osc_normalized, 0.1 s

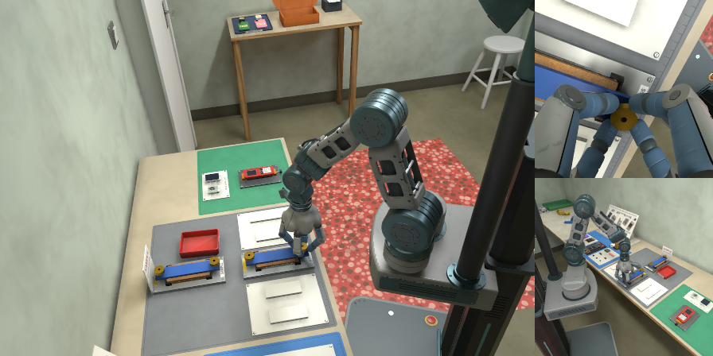R 367 90 53, 0 0 -100, -100 -1 0, 24, tips 0 -21 157, 21 0 156, 0 23 157, -23 0 157. Base. Camera 147 935 1004, 27 -74 -62, -96 -28 -8

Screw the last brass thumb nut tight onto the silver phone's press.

[0.000, 0.000, 0.000, 0.000, 0.000, 0.000, 0.88, 0.000, -0.019, 0.009, 0.035, 0.000, 0.020, 0.000, 0.020, 0.011, -0.027, 0.000, 0.020, 0.000, 0.000, 0.000]
